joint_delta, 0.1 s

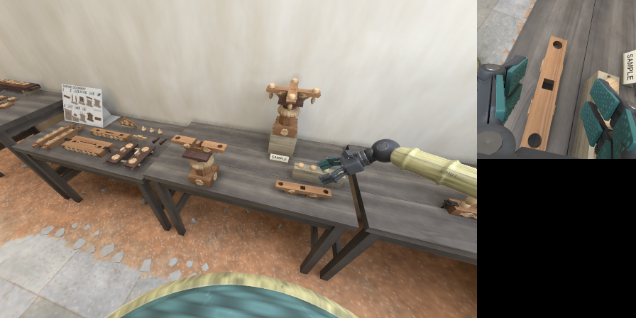R joints 90 66 77 102 132 52 -70, 728 -272 156, 6 72 -69, 100 -8 0, 74. Torso joints 652. Base. Head 9 43. Camera 132 12 735, 73 12 -68, 16 -99 0

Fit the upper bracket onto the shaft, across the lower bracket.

R477514497472512514444500 B500500500 E499500
